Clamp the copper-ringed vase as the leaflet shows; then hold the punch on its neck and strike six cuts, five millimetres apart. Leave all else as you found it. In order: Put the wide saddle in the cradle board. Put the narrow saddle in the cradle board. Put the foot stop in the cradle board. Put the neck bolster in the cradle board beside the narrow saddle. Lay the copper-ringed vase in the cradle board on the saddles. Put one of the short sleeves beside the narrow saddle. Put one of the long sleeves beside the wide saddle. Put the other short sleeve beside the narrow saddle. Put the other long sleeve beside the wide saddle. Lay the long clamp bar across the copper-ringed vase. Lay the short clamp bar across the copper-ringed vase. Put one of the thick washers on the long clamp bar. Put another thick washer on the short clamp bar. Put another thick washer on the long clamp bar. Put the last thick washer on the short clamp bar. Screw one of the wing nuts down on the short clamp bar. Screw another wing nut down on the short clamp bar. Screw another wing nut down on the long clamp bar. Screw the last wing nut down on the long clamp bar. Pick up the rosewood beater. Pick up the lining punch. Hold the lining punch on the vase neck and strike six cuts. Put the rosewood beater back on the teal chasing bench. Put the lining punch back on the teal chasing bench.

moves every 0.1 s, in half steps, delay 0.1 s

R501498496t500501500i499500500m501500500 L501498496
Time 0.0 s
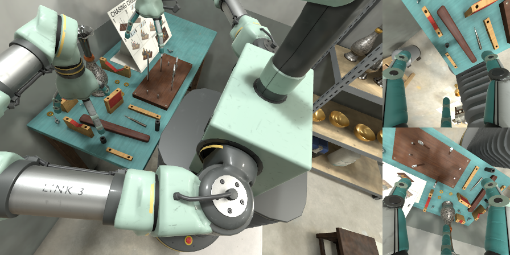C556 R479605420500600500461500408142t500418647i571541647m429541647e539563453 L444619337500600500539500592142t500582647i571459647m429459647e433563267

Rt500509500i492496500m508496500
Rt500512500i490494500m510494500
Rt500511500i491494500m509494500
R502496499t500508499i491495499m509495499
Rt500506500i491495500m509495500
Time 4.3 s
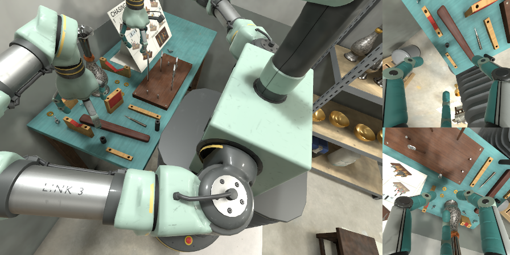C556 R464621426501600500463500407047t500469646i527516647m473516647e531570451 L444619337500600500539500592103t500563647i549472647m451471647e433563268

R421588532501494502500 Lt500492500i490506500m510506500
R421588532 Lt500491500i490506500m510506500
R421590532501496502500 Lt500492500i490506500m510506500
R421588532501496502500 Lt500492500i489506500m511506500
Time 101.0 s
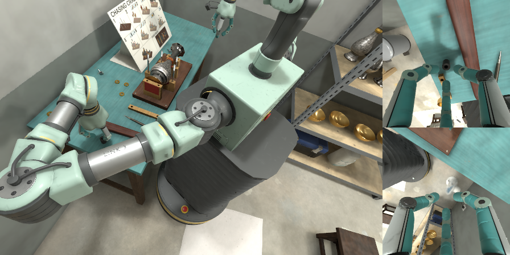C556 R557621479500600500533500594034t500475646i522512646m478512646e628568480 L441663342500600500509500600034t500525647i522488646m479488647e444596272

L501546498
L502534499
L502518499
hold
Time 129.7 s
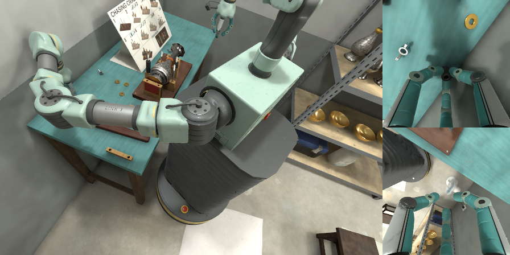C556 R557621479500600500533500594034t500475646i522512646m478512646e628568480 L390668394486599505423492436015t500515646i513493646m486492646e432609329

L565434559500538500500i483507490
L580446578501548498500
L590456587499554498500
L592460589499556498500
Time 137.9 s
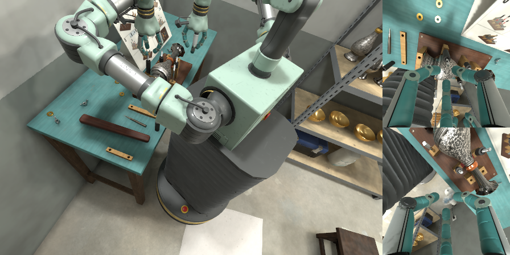C556 R522622439501600500500500600034t500475646i522512646m478512646e582557479 L476625426506600507453497588027t500521646i518489646m481489646e443579362

R425498386499474502500 L444490385495500505500e462494396
R431498380500474500500 L444490385495500505500
R436500377500476500500 L444490385495500503500
R441500374499476502500 L444490385495500503500
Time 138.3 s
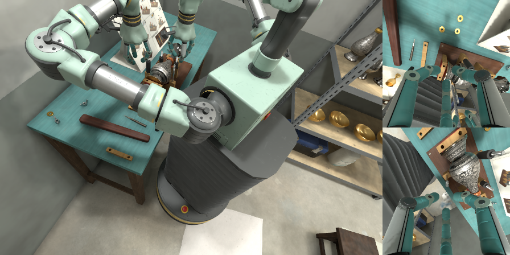C556 R509622420501600501485499599034t500475646i522512646m478512646e560554470 L466623407503600504453498588027t500521646i518489646m481489646e435578344

R445500375499476502500 L446490386495500505500
R449500376499476502500 L448490393495500505500
R449500376498476499500 L455490401495500505500
R449500376498476501500 L462490419495500503500
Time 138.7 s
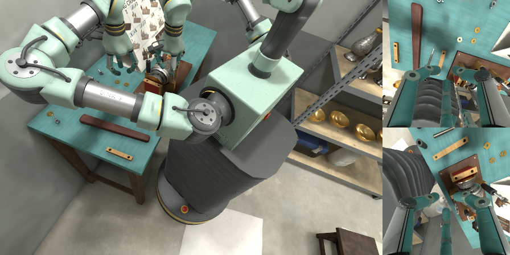C556 R499622398500600501471499596034t500475646i522512646m478512646e541553456 L456622388501600502453499588027t500521646i518489646m481489646e432577324

R449502376498474501500 L473492439
R455512376499474502500 L485494465
R462526380499472502500 L494496484
R480558397500470500500
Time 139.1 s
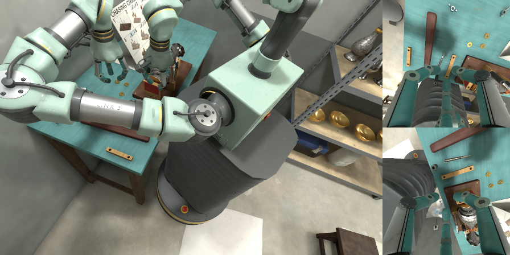C556 R490623377500600501457500590034t500475646i522512646m478512646e527554439 L451621378500600501453500588027t500521646i518489646m481489646e433576312

R499586421500470500500
R518606449500472500500
R529608469499476502500
R530594481498480501500
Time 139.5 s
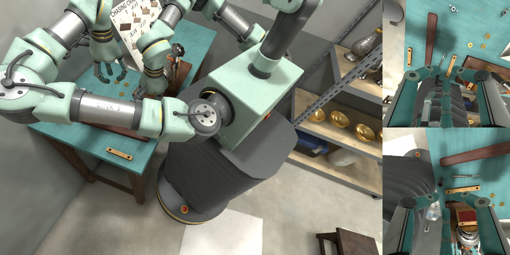C556 R489638364501600501443499582034t500475646i522512647m478512646e517561426 L451621377500600500453500588027t500521646i518489646m481489646e433576311

R526572488498486501500
R516542494
R509518496500496500500
hold
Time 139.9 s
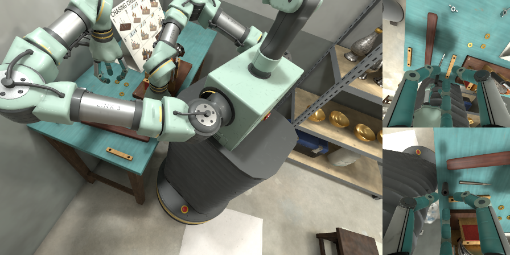C556 R492650362500600500436500577034t500475646i522512647m478512646e514570425 L451621378500600500453500588027t500521646i518489646m481489646e433576311

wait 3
R504498501
L506498502
L505498504
hold
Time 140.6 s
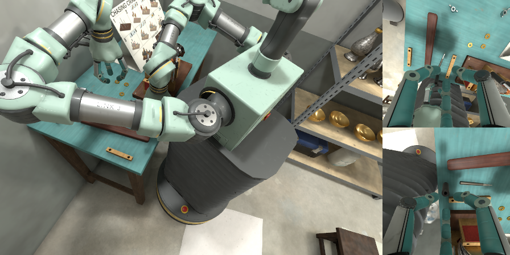C556 R493650362500600500436500577034t500475646i522512647m478512646e514570425 L451621378500600500453500588027t500521646i518489646m481489646e433576311

hold
hold
R504516501499500502500
R506536502
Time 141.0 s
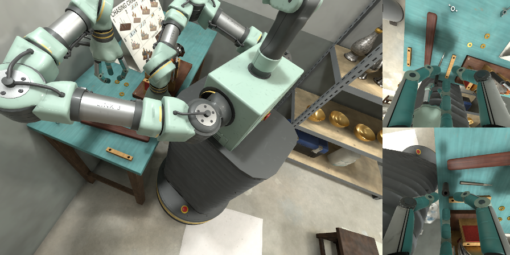C556 R493650362500600500436500577034t500475646i522512647m478512646e514570425 L451621378500600500453500588027t500521646i518489646m481489646e433576312

R505554504
R505556504
R504546501
R504534501
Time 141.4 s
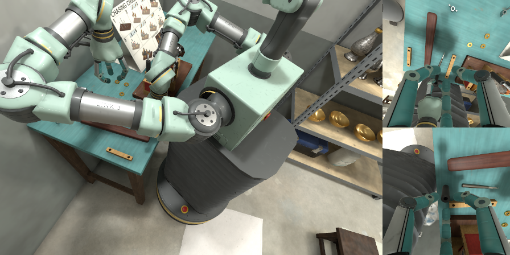C556 R493659362500600500436500577034t500475646i522512647m478512646e513575425 L451621378500600500453500588027t500521646i518489646m481489646e433576312

R504518499
hold
R502500499
R502498501
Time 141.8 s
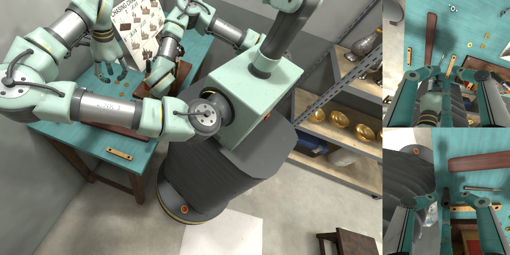C556 R493662362500600500436500577034t500475646i522512647m478512646e512578425 L451621378500600500453500588027t500521646i518489646m481489646e433576312

Rt500508500i493496500m507496500
Rt500511500i490494500m510494500
Rt500511500i489494500m510494500
Rt500502499i496498498m504498498
Rt500507496i490495494m510494494
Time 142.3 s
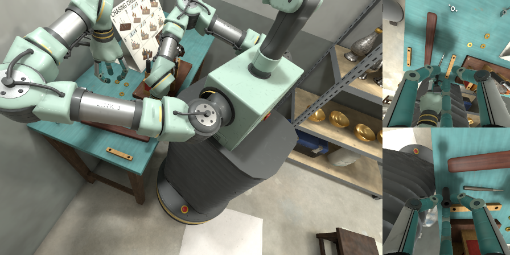C556 R493662362500600500436500577017t500484647i515508647m485508647e512578425 L451621378500600500453500588027t500521646i518489646m481489646e433576312

Rt500513493i483490489m517490489
Rt500515492i481489488m519489488
hold
Ri483490489
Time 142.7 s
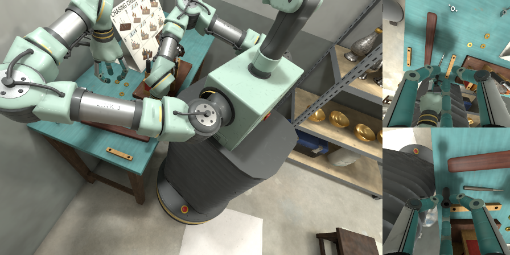C556 R493662362500600500436500577015t500485646i513508646m487507646e512578425 L451621378500600500453500588027t500521646i518489646m481489646e433576312

Ri483489489
hold
hold
hold
R504498501
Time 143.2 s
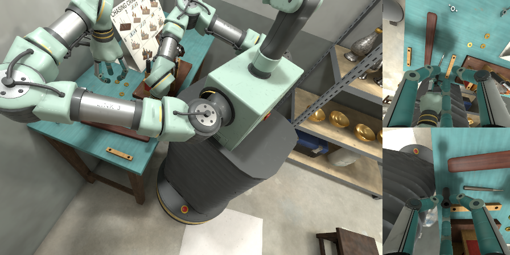C556 R493662362500600500436500577015t500485646i513508646m487508646e512578425 L451621378500600500453500588027t500521646i518489646m481489646e433576312

R505498504
hold
hold
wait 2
R502476499
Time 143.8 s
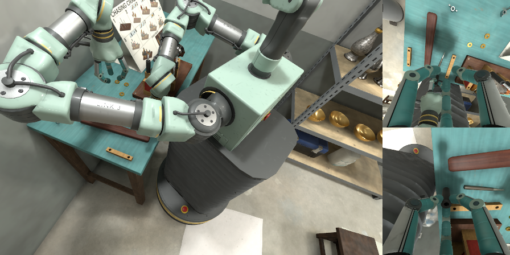C556 R493663363500600500436500577015t500485646i513508646m487508646e512578425 L451621378500600500453500588027t500521646i518489646m481489646e433576312

R504452499500502500500
R504420501500510500500
R505400505500522500500
R509394529500540500500m517489489
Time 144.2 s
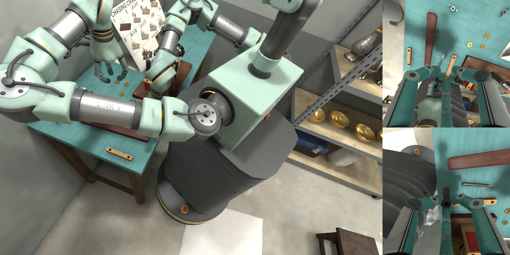C556 R493654363500600500438500579015t500485646i513508646m487508646e513574426 L451621378500600500453500588027t500521646i518489646m481489646e433576312

R515400558500554500500
R521412589499564502500
R525422604499566502500
R528430611500566500500
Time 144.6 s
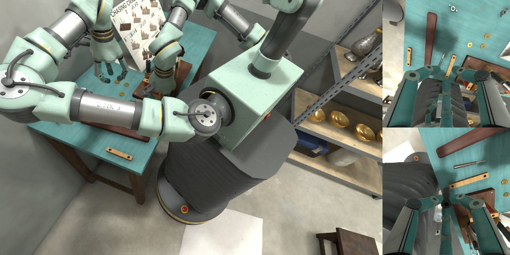C556 R495638373499600500465500594015t500485646i513508646m487507646e520563434 L451621378500600500453500588027t500521646i518489646m481489646e433576312

R528434611500564500500e576472593
R528434611500564500500
R528432611500564500500
R527432613500564500500i484488489
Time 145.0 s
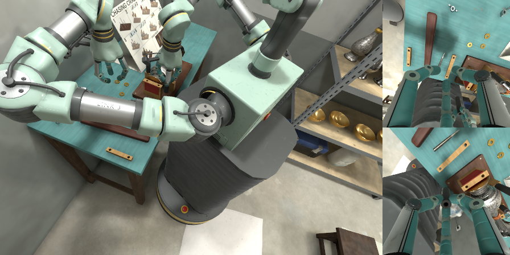C556 R500627392499600500502500600015t500485646i513508646m487507646e533557450 L451621378500600500453500588027t500521646i518489646m481489646e433576312

R528434611500562500500
R527436607500560500500
R525442598500556500500
R519464576500544500500
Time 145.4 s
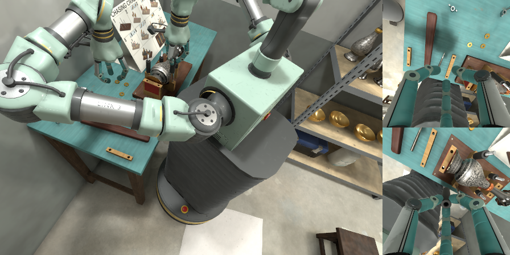C556 R504616411498600500538501593015t500485646i513507646m487507645e549552462 L451621378500600500453500588027t500521646i518489646m481489646e433576312

R513490551500528500500
R508504525502514501500
hold
R504500501
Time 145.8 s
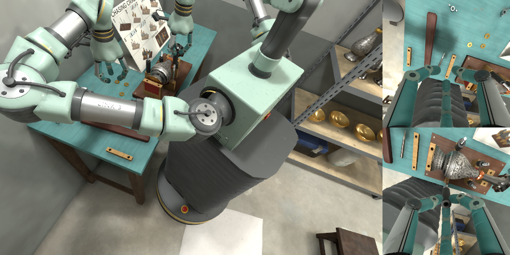C556 R506614419498600500553501585015t500485646i513507646m487507645e558551467 L451621378500600500453500588027t500521646i518489646m481489646e433576312

hold
Rt500515492m516489490
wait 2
R504506501498500499500
R503512503
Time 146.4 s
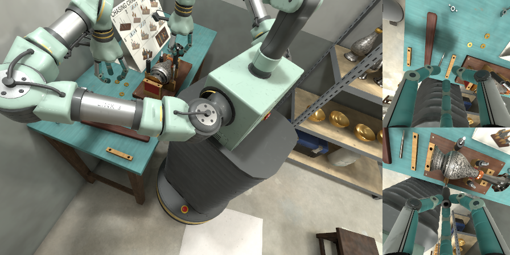C556 R506614419498600501553500585015t500485646i513507646m487507646e558551467 L451621378500600500453500588027t500521646i518489646m481489646e433576312

R503518503
R503516503
R504518501
R502520499
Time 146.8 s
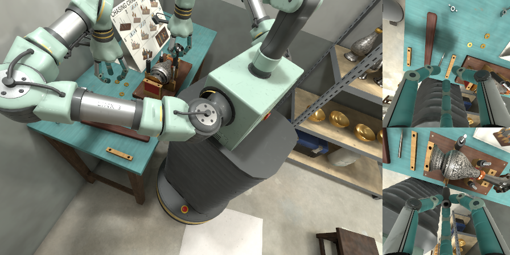C556 R506617420499600500553501585015t500485646i513507646m487507646e557553468 L451621378500600500453500588027t500521646i518489646m481489646e433576312

hold
R502506499
hold
hold
R504516501
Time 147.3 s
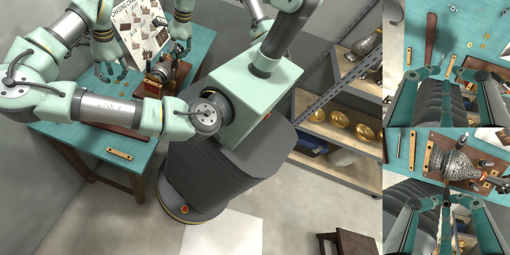C556 R506620420499600500553501585015t500485646i513507646m487507646e557555468 L451621378500600500453500588027t500521646i518489646m481489646e433576312

R504534501
R504556501
R502564501 L504498501
R502570499
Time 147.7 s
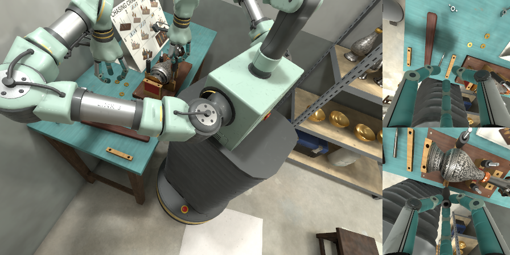C556 R506626420499600500553501585015t500485646i513507646m487507646e555557470 L451621378500600500453500588027t500521646i518489646m481489646e433576312

R502568499
R504558499
R504544499
R504534499
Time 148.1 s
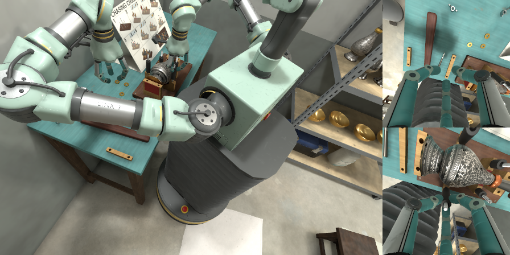C556 R506637420499600500553501585015t500485646i513507646m487507646e553565471 L451621378500600500453500588027t500521646i518489646m481489646e433576312

R504526501
R502516501
R502506501
hold
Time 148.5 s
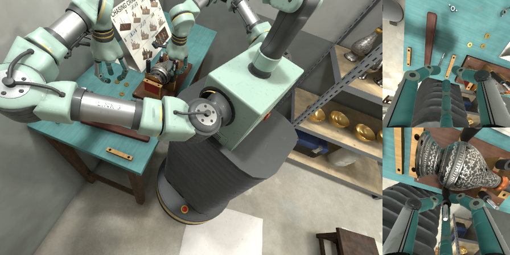C556 R506642420499600500553501585015t500485646i513507646m486507646e551568472 L451621378500600500453500588027t500521646i518489646m481489646e433576312

hold
Rt500508496i492494495m508494495
Rt500501500i499500500m501500500
Rt500499500i501501500m499501500
Rt500497500i502501500m498501500
Ri502501500m498501500
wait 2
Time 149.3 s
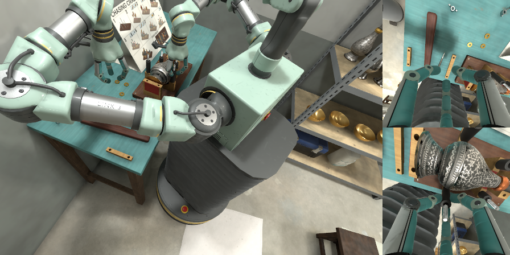C556 R506642420499600500553501585020t500481646i516509646m484509646e551568472 L451621378500600500453500588027t500521646i518489646m481489646e433576312

R504498499t500499500i502501500m499501500
Rt500498500m498501500
Ri502501500
Rm499501501
Rt500499501
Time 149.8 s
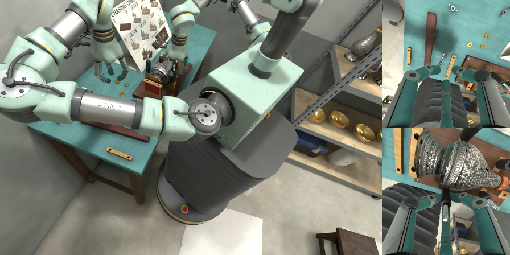C556 R506642420499600500553501585026t500479647i518510646m482510647e551568472 L451621378500600500453500588027t500521646i518489646m481489646e433576312

hold
Ri500501501
R502486501 L508506500500506500500t500509500i508496500m493495500
R502468501 L518520501500514500500t500510500i509495500m492495500
R504442501 L532544503500526500500
R507416504 L546564506499538502500
R520414524 L556582507499548502500
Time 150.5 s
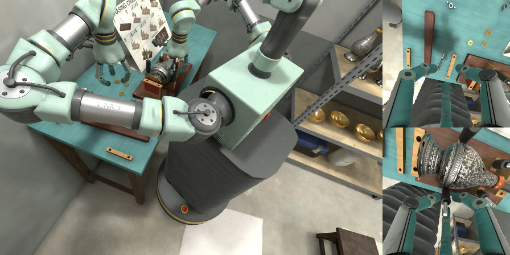C556 R506638420499600500553501585027t500478647i518511647m482510647e552566471 L453625378500600500459500591044t500530646i526485646m474485646e432578312

R541432555 L562594509500554500500
R560460585 L566600508500558500500
R570476600 L568602510500560500500
R573484603501500498500 L566598510500558500500
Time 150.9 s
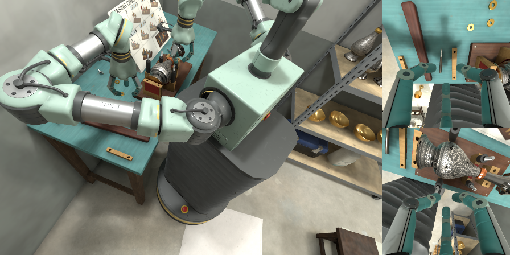C556 R511626427498600500553501585027t500478647i518511647m482510647e563559474 L462640379500600500487500599047t500531646i527484646m473484646e431586318

R573484603 L562592509501554498500
R574484601 L552580506501546498500
R574484601 L545564504500538500500
R571484598501500498500 L531542502502526501500
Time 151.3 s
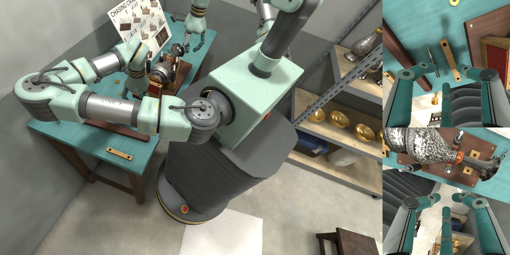C556 R523624445499600500553501585027t500478647i518511647m482510647e584560481 L473656381500600500519500598047t500531646i527484646m473484646e431595325

R567486595 L518522501
R558486582
R547488565502500499500
R532492542 L501498498500500500500
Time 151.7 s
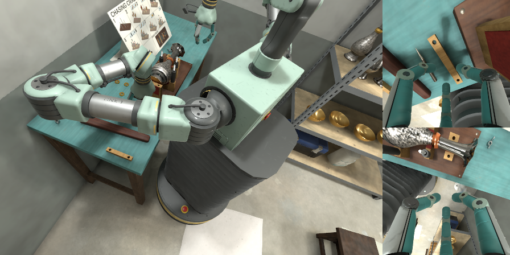C556 R534622461499600499553501585027t500478647i518511647m482510647e602561482 L477662382500600500531500595047t500531646i527484646m473484646e431598329

R517494521
hold
hold
hold
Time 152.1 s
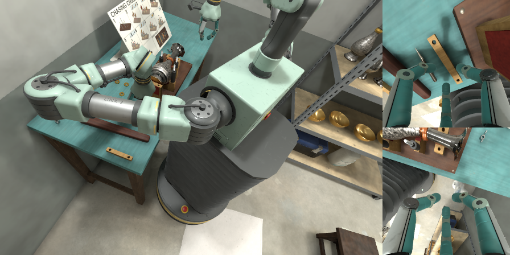C556 R538621467500600500553500585027t500478647i518511647m482510647e607562482 L477662382500600500531500595047t500531646i527484646m473484646e431598329

hold
R501498498
L499498498
R499498496 L499498496
R499498496
hold
